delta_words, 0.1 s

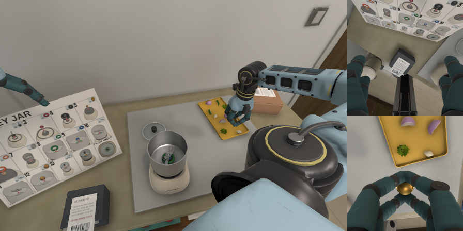R 249 515 462, 0 100 0, 100 0 9, 0, tips 19 -3 130, 19 4 131, -19 3 129, -19 -3 130. L -382 279 278, 0 100 0, 69 0 72, 112, tips 19 66 131, 19 -66 131, -19 -66 131, -19 66 131. Base. Head -46 46. Camera 659, 0 72 69, 100 0 0

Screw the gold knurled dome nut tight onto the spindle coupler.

R left 46 up 24 near 29 tipnear 1 ccw 26 open 1t499508496i500487494m500491495r500510495 L right 0 tipaway 0 B500500500
